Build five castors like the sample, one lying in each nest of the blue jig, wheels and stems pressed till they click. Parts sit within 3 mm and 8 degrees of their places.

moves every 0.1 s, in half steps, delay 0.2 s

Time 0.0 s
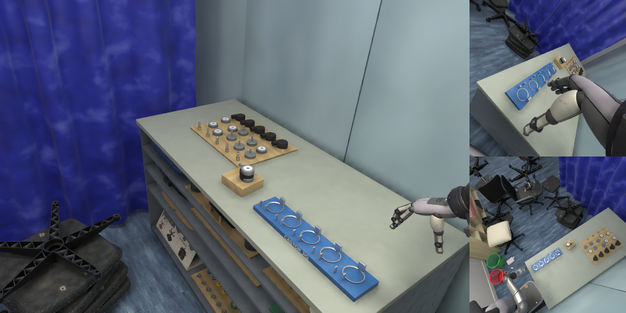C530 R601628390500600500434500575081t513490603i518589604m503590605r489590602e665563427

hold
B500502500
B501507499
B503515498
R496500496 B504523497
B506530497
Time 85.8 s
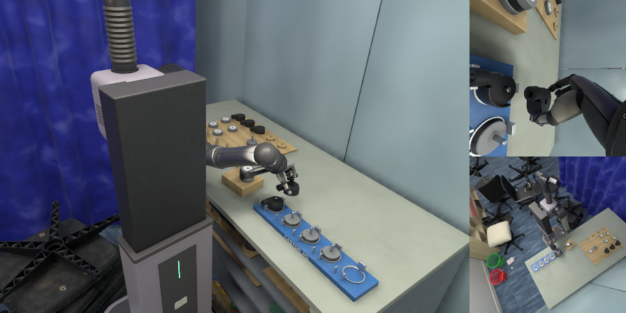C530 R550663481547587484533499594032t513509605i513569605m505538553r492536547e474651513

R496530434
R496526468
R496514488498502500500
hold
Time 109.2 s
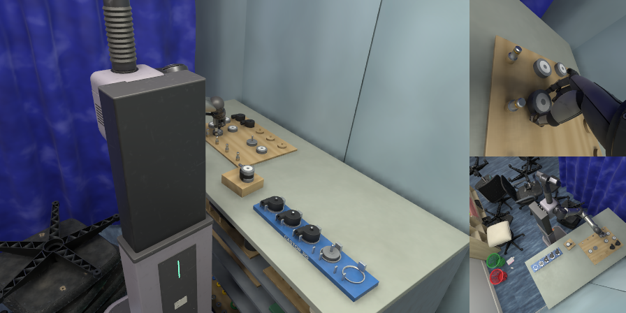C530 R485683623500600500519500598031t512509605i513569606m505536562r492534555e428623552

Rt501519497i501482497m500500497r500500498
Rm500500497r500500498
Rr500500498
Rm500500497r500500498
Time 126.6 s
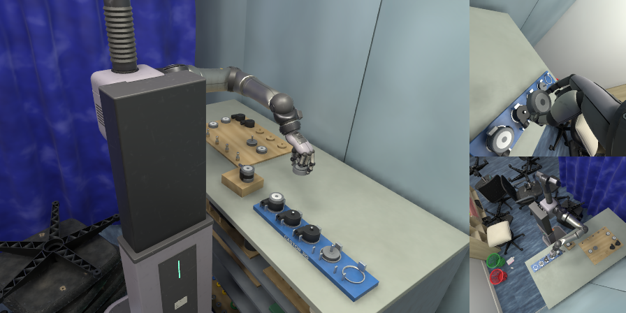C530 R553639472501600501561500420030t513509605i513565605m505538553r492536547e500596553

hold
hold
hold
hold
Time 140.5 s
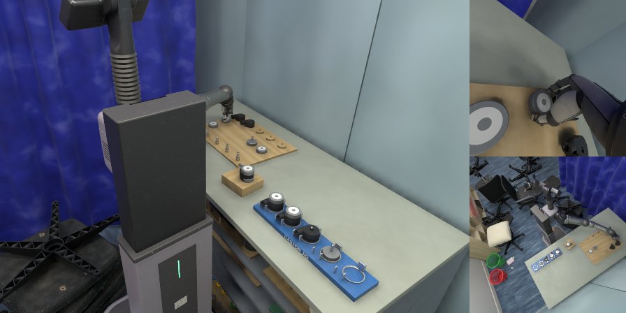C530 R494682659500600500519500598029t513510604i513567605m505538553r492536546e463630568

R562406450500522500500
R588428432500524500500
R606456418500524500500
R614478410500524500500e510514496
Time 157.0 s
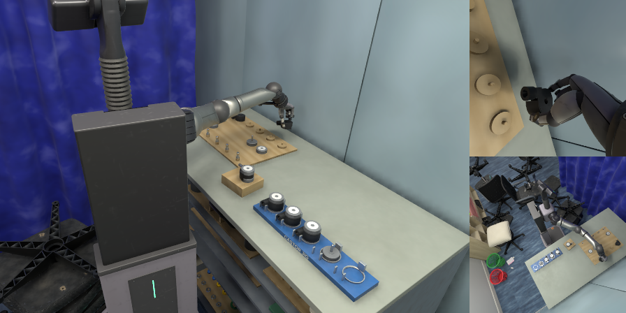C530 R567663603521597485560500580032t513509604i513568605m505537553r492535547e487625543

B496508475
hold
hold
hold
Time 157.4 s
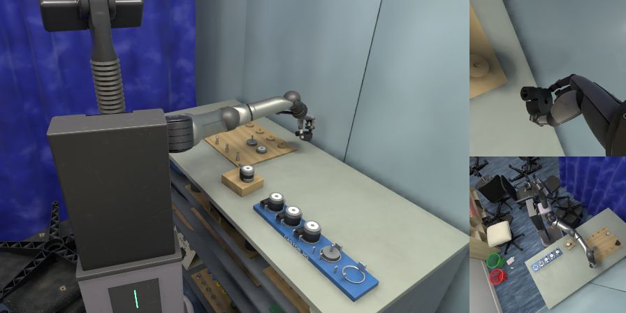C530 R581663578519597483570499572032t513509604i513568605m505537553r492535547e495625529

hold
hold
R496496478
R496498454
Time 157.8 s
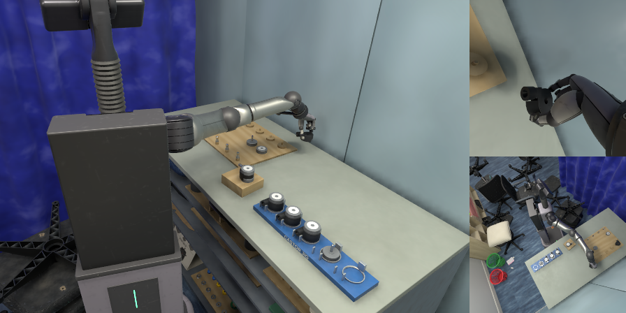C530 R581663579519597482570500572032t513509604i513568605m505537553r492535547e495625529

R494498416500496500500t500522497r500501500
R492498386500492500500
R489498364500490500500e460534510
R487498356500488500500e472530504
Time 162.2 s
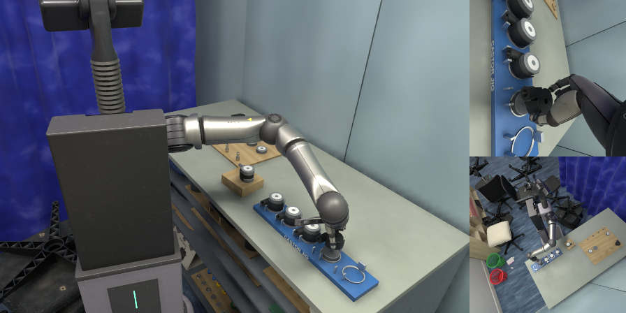C530 R573669430522597493531500595032t514509604i513568605m505537553r492536547e529607474

R498538500500498498500
R498538500t500522497
R498532500
R498524502500500500500
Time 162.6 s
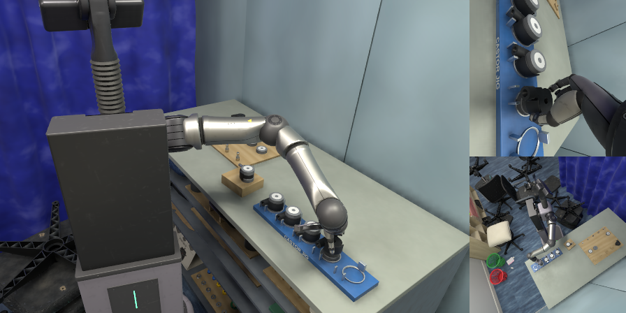C530 R573673429523597493530500595032t514509604i513568605m505537553r492536547e529607472

R498512502
hold
hold
hold
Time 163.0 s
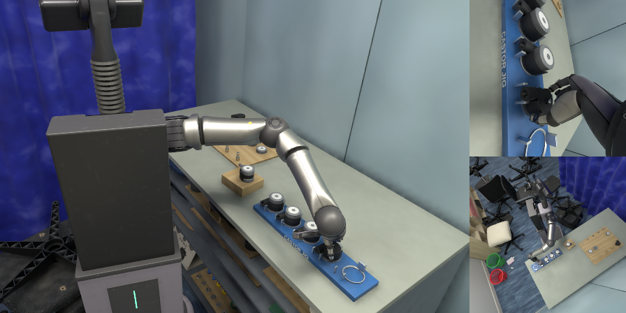C530 R573678429523597493530499595032t513508605i513568605m505537553r492536547e529607470

R498500502t500511499i501488499
Rt500499500i500499500
R498498502t500498500i500502500
R498494502t500497500i500503500
R498476500t500497500i500504500
R496454506t500499500i500501500
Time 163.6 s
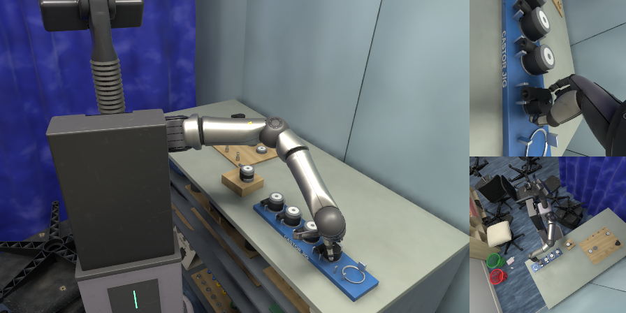C530 R573678429523597493530499595035t513506605i513570605m505537553r492536547e529607470

R490430528500498502500t500496500i500505500m500499503r500499503
R480420560500494502500m500500505r500498505
R472434596502492504500t500498500m500500505r500498506
R464460618502492506500m500500505r500499505
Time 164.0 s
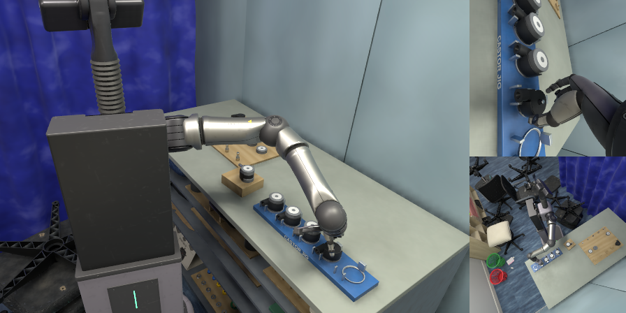C530 R573673430523597494530499595038t513504605i513573605m505537554r492536548e529607473

R464482620502492506500m500500504r500500504e466574612
R466492610502492504500m500500504e464542596
R470494604502492502500m500500502e464506588
R468494612502492502500e456500592
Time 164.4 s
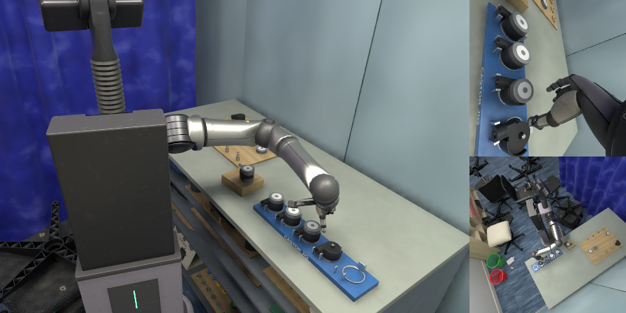C530 R568665446520598494526500596042t513502605i513576605m505537560r492534554e525619492

R466496626502492504500e444496600
R463496640502492506500e432484606
R461496644502492506500e424466604
R459496644502492506500e420444596
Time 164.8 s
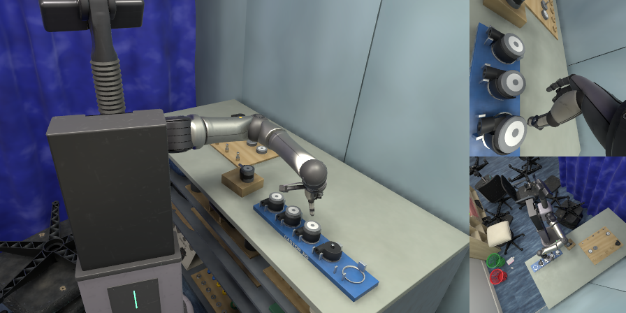C530 R563664464518598496522500598042t513502605i513576605m505537562r492534555e518621507

R459496644502490504500
R459496644502490504500
R459496644502490504500e408436564
R461496642502492506500
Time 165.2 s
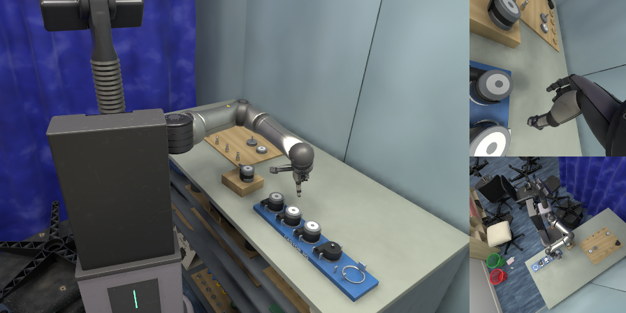C530 R557664488515599497518500598042t513502605i513576605m505537562r492534555e505614524

R461496642502492506500
R461496642502492506500
R459498644502490506500
R459498644500490506500
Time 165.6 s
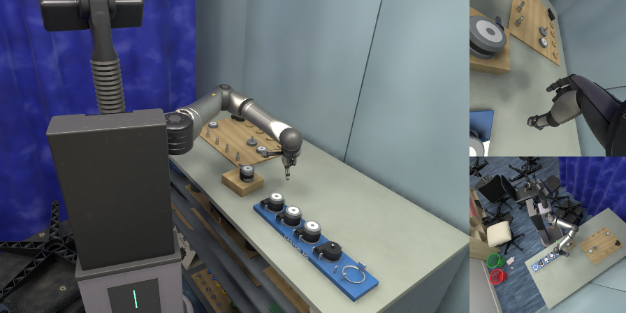C530 R550664511512599499513500599042t513502605i513576605m505537562r492534555e489606534

R459498642500490504500
R459498642500492504500e426498516
R459498642502492504500e434500512
R459498642502492506500e448504508
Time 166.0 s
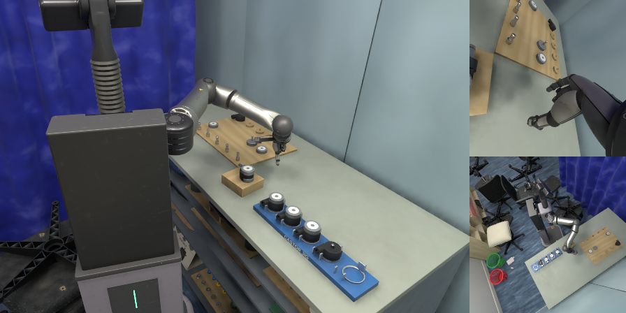C530 R543664534509600499507500600042t513502605i513576605m505537562r492534555e475603539

R459498642502492506500
R459498642502492506500
R459498642502490506500
R459498642500490504500
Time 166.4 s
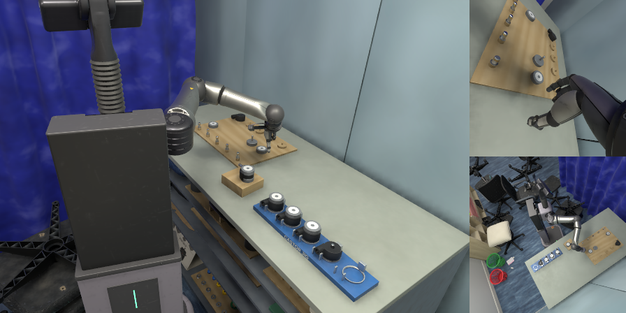C530 R537664558506600500503500600042t513502605i513576605m505537562r492534555e465603540

R459500642500490504500
R459508638500492504500e508524502
R462518630502492504500e524534502
R472532596502494504500e526536500
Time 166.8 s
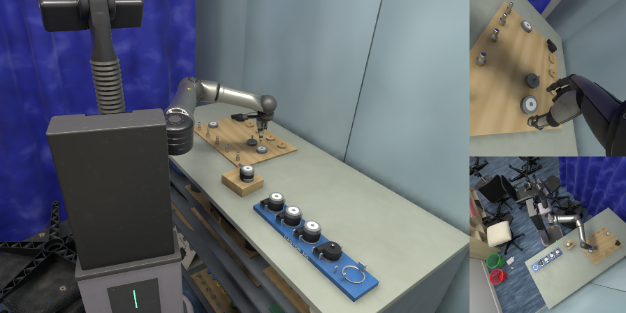C530 R530664581503600499497501600042t513502605i513576605m505537562r492534555e462604540

R482542560e524536500
R492534524502498502500
R496520508
hold
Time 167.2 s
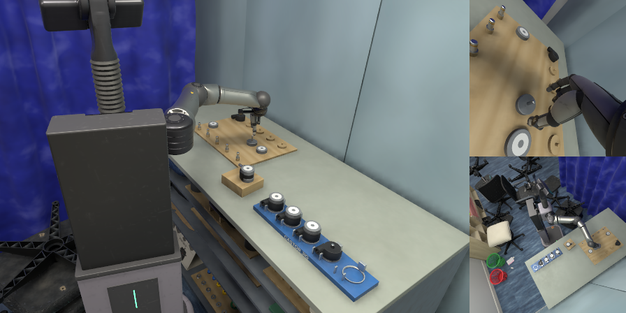C530 R525669599500600499494501600042t513502605i513576605m505537562r492534555e466609541

hold
hold
hold
hold
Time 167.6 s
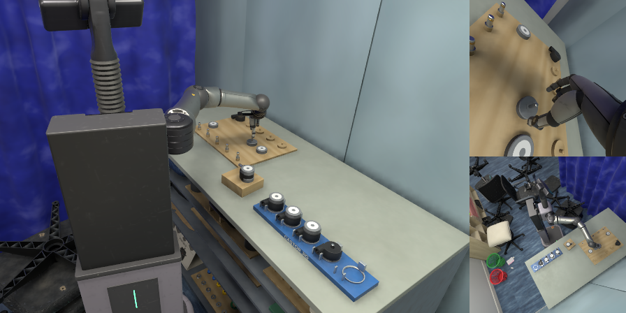C530 R524671600500600500493500600042t513502605i513576605m505537562r492534555e467611541

hold
R500498494
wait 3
R500510498
R502524500
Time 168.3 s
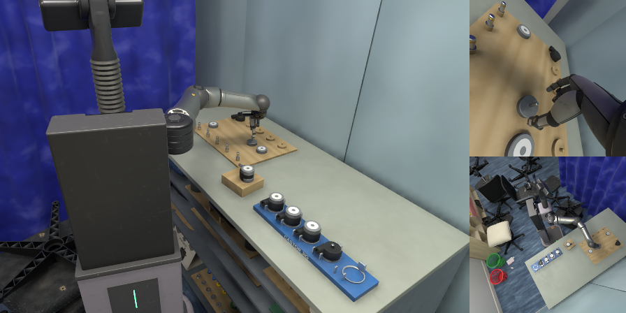C530 R525672600500600500493500600042t513502605i513576605m505537562r492534555e467611541

R502544500
R502556500t500503500i500498500
R498554500t500504500i500495500
R498544498t500502500i500498500
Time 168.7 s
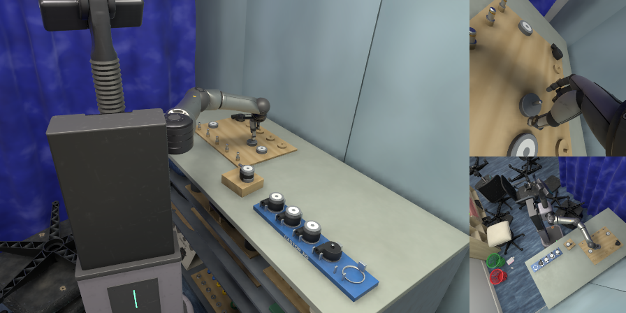C530 R525676600500600500493500600042t513502605i513576605m505537562r492534555e468613540

R498526498t500505500i500494500
Rt499500500i500501500
Rt500499500
Rt500502500i500496500
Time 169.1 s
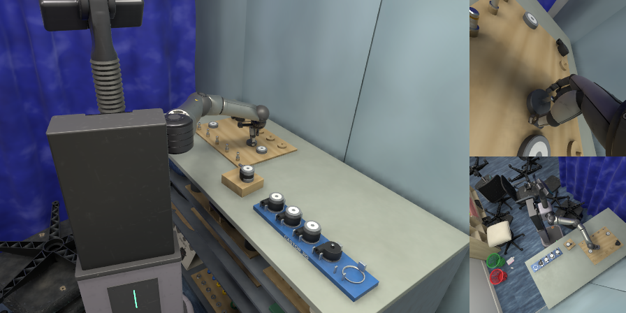C530 R525683600500600500493500600036t513506605i513572605m505537562r492534555e469617540

Rt500504500i500495500
Rt500504500
Rt500504500i500495500
Rt500499500i500499500
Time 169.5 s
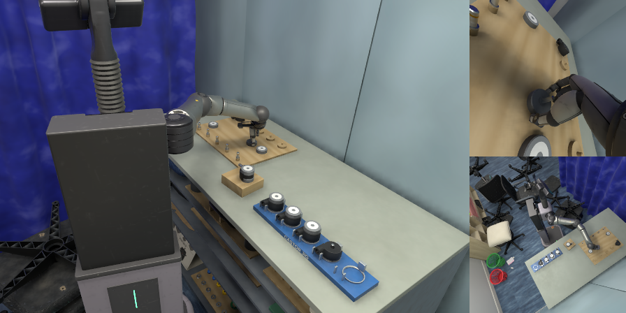C530 R525684600500600500493500600032t513508605i513569605m505537562r492534555e469617540

Rt500506500i500493500r500500499
Rt501513499i501487498m500500497r500500497
Rt501518498i502483497
hold
Rt501520497i502483497m500500497r500500498
Rr500500498
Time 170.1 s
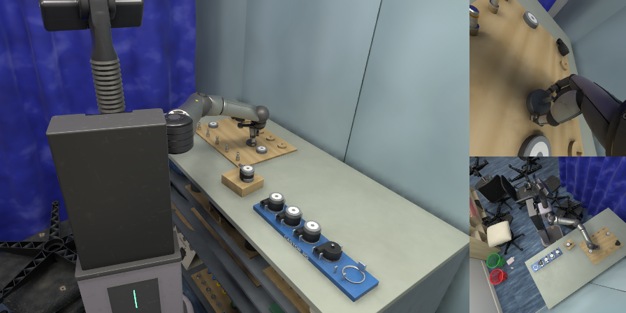C530 R525684600500600500493500600030t513509605i513566605m505537559r492534553e469617540

Rt501519497m500500497r500500498
Rm500500497r500500498
hold
Rm500500498r500500498
R498486498
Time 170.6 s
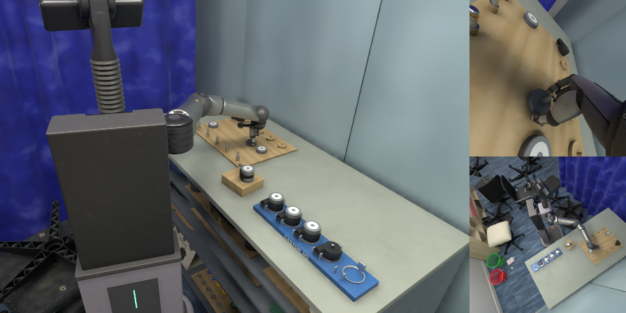C530 R525684600500600500493500600029t513510605i513566605m505537556r492534550e469617540

R498466498m500501498r500501498
R502436490500508500500
R508404474500520500500
R516398444500530500500e454438504
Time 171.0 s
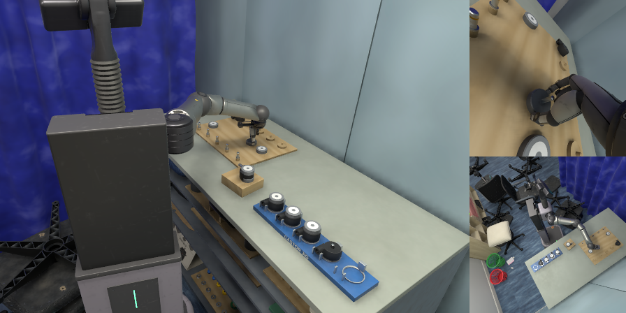C530 R525682600500600500493500600029t513510605i513566605m505537554r492534548e469616540

R524412412500538500500r500501499e450446502
R534442382500542500500
R540468366500542500500
R541486358500542500500
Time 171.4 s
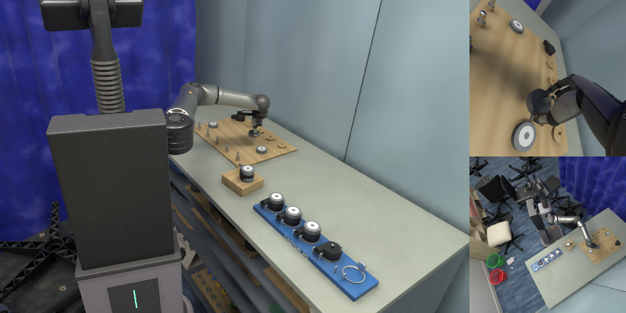C530 R527668593500600500507500600029t513510605i513566605m505538553r492535547e462607541

R541494356500542500500e496484498
R541498356500542500500e506490498
R541498356498542500500e514498500
R543498356498542500500
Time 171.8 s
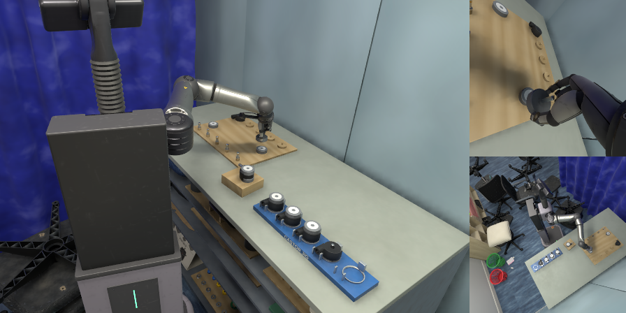C530 R534664571500600501530499595029t513510605i513566605m505538553r492536547e459602540

R543498356498542500500
R543500354500542500500
R541500356500542500500e554500494
R541498356500544500500e560504492
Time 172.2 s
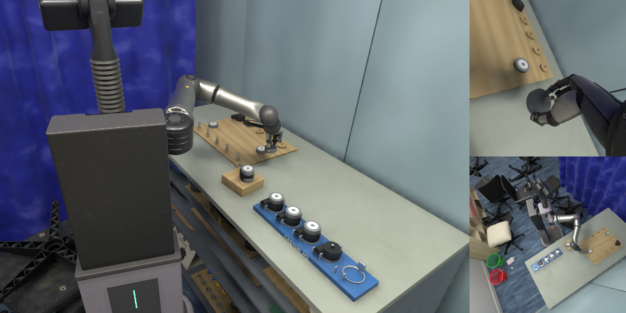C530 R542664548500600500552500585029t513510605i513566605m505538553r492536547e462601540

R541498356498544500500e564506490
R541498356498542500500e572506486
R541498356498542500500e582508478
R541498358500542500500e588510472
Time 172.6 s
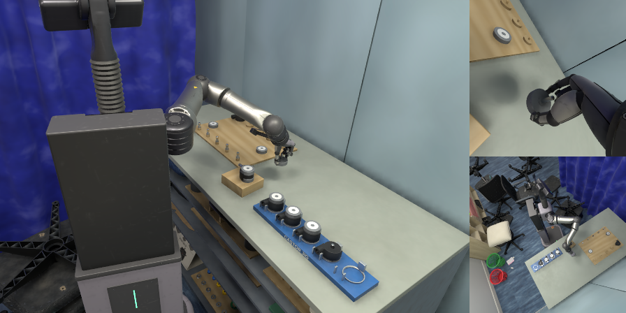C530 R549664525500600501571499570029t513510605i513566605m505538553r492536547e471601539

R541498356500542500500
R541498356500542500500t502518497
R541498356500542498500
R541498358500544498500
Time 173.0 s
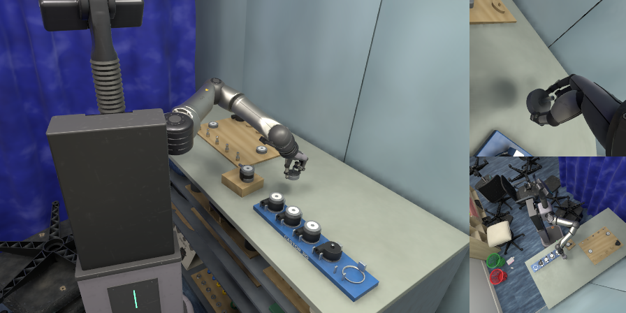C530 R557664502500600500586500552029t513510605i513566605m505538553r492536547e485603535

R541498358498544498500
R541498358498542500500
R541498356498542500500
R541498356500542500500
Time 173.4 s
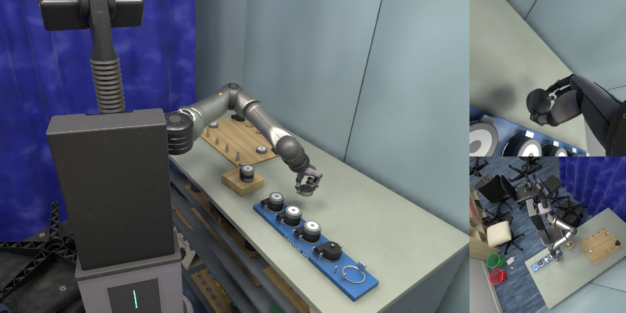C530 R564664479500600501596499530029t513510604i513566605m505538553r492536547e500604527

R541498358500542500500
R539498358500542498500
R539498358498542498500
R541498358498544498500
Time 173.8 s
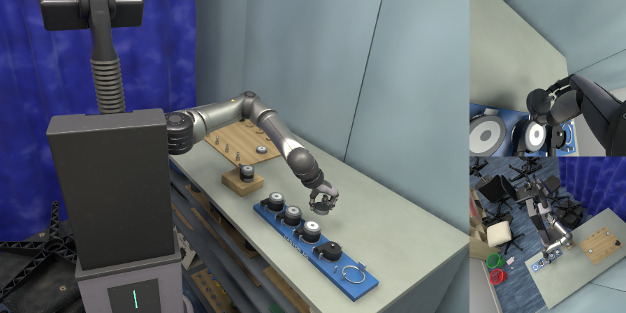C530 R572664455500600500600500506029t513510604i513566605m505538553r492536547e513607514

R541498358498544500500
R541506360500542500500
R540516366500542498500
R532530390500536498500
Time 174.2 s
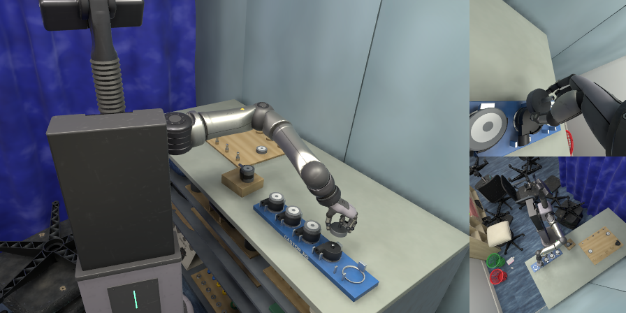C530 R579664432500600500598500482029t513510604i513566605m505538553r492536547e523610499

R520540428498526498500
R508540464498516498500
hold
hold
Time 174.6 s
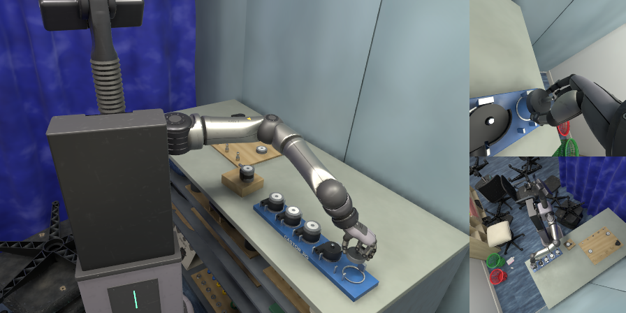C530 R585668413500600500593500462029t513510604i513566605m505538553r492536547e528612484

hold
hold
hold
R498498502
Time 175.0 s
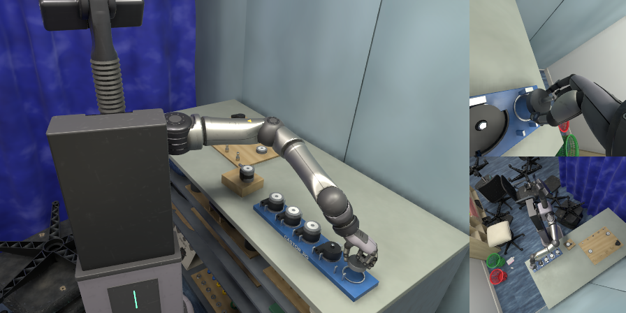C530 R585672411501600499591499459029t513510604i513566605m505538553r492536547e528613482

hold
R498498504
R498498506
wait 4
R496502500
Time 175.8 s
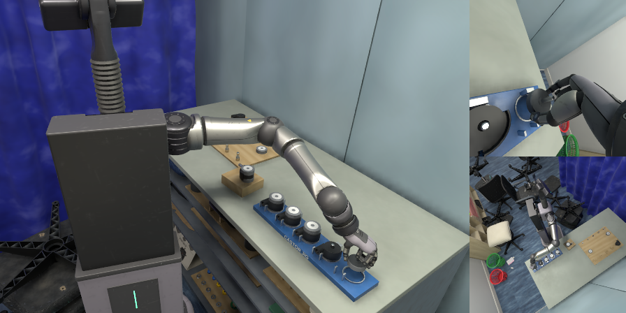C530 R585672412501600499591499459029t513510604i513566605m505538553r492536547e528613483

R494510498
R492522498
R494530498
R496536500
R498536500
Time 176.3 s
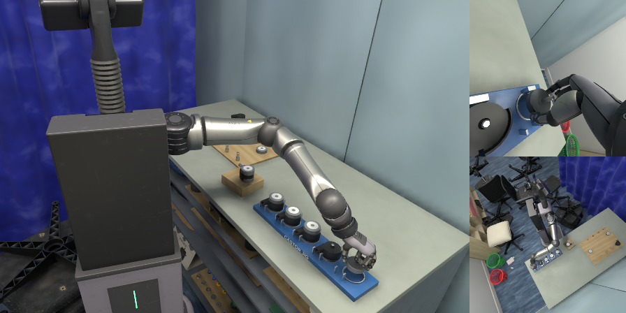C530 R585674411501600500591499459029t513510604i513566605m505538553r492536547e528613482

R498530502
R498522502
R498512502
hold
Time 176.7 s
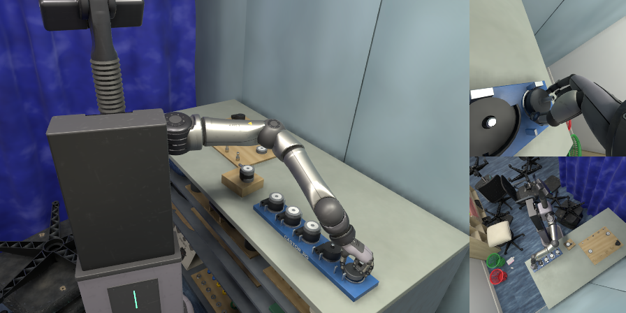C530 R585680411501600500591499459029t513510604i513566605m505538553r492536547e528614481

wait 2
Rt500509499i500491499
R498500502t500499500i500499500
R498498500t500499500i500502500
R498494500t500498500i500503500
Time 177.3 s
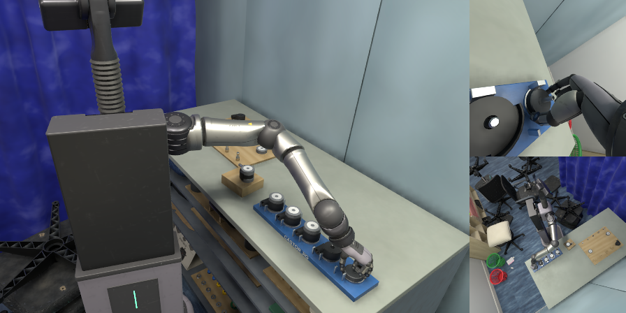C530 R585681411501600499591499459030t513510604i513566605m505538553r492536547e528614481

R498478500t500497500i500504500
R498460502t500499500i500501500
R498432502t500494500i500507500m500499503r500499503
R498412502t500495500m500499506r500498505
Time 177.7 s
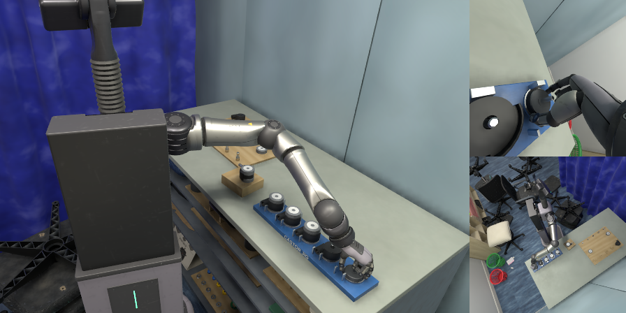C530 R585681411501600500591499459034t513507604i513569605m505538553r492536547e528614481

R498414502m500498506r500498506
R498430502m500499506r500499505
R498458502i500501500m500500504r500500504
R498478500r500500503
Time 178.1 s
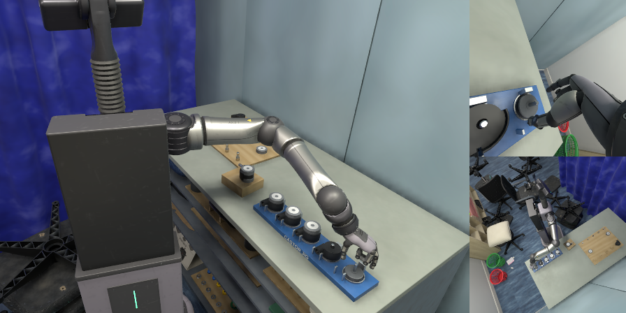C530 R585669411501600499591499459041t513502604i513576605m505537558r492534551e528612483

Rt500501500m500501502
Rm500500501
hold
hold
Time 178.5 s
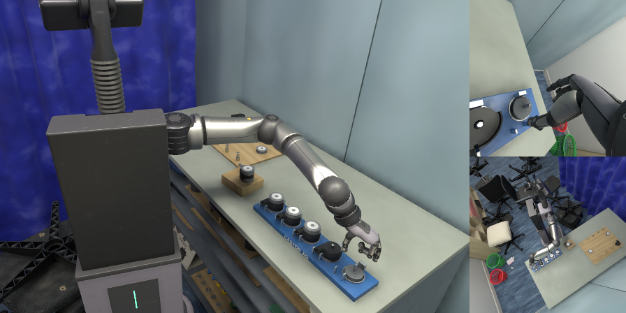C530 R585664411501600499591499459043t513501604i513577605m505537562r492534555e528612484

B502498504
B506493517
R498498504 B513486534
B519479550
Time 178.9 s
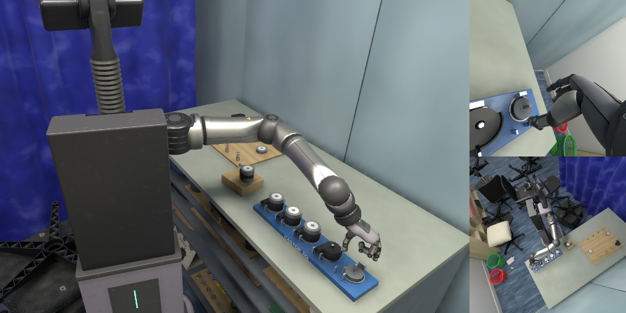C530 R585664413501600500592499460042t513502604i513577605m505536562r492534555e528612484

B524474561
B526473566
B526473566
B523476560
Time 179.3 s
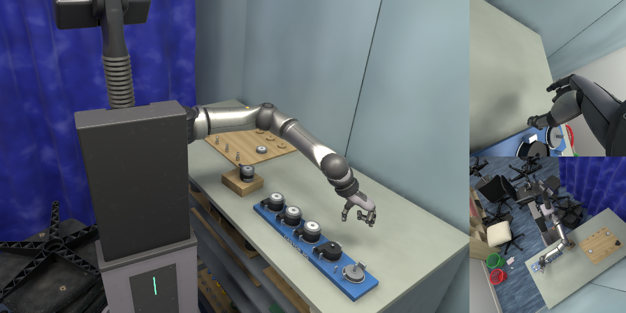C530 R595664450501600500597499475042t513502604i513577605m505536562r492534555e526612507

B518480549
B512487533
B506494515
hold
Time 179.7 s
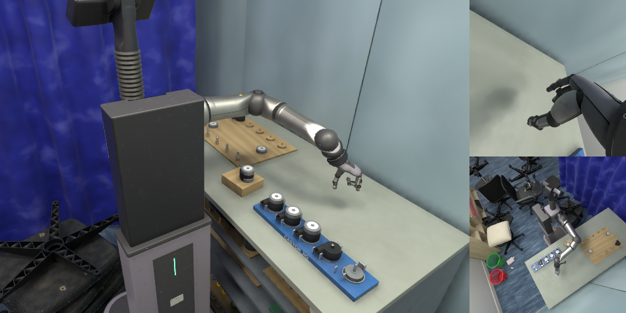C530 R597664489501600499600499491042t513502604i513577605m505536562r492534555e520612537

hold
hold
hold
hold
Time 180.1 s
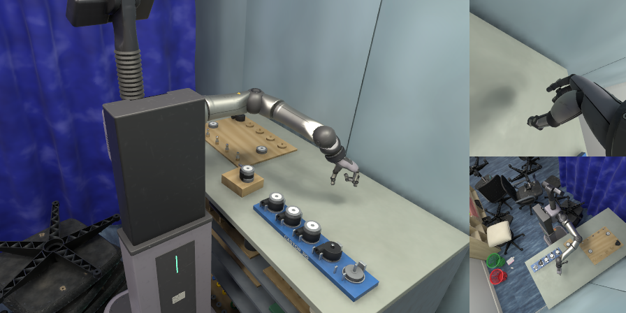C530 R597664491501600500600499492042t513502604i513577605m505536562r492534555e519612541

hold
hold
R486496516
R470496536500498500500
R448496566500492500500
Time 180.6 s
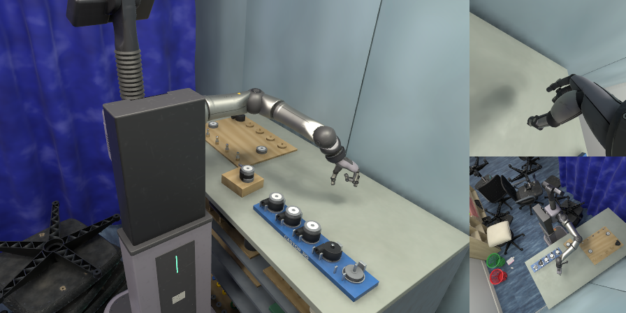C530 R597664492501600500600499492042t513502604i513577605m505536562r492534555e519612541

R430496588500484500500
R418496604500478500500
R412496612500476500500
R410498614500474500500
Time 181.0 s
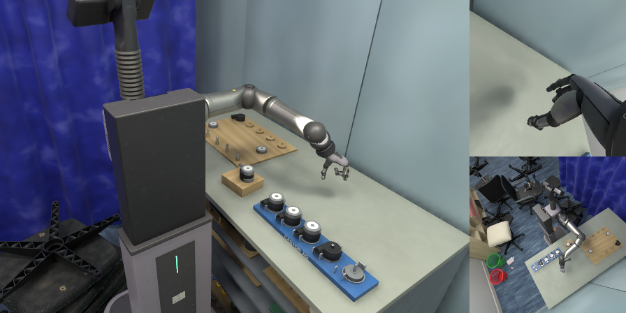C530 R589664502501600500600499497042t513502604i513577605m505536562r492534555e513611549

R408498616500474500500
R408498614500474502500
R408498614500474502500
R410498614500474502500
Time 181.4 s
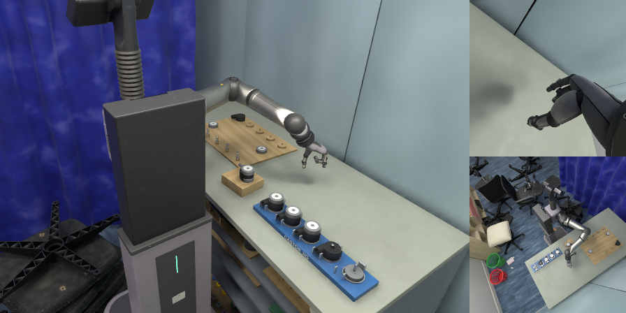C530 R575664521501600500599499511042t513502604i513577605m505536562r492534555e499609563

R410500616500474500500
R410500616500474500500
R408500614500474500500
R410498614500474502500
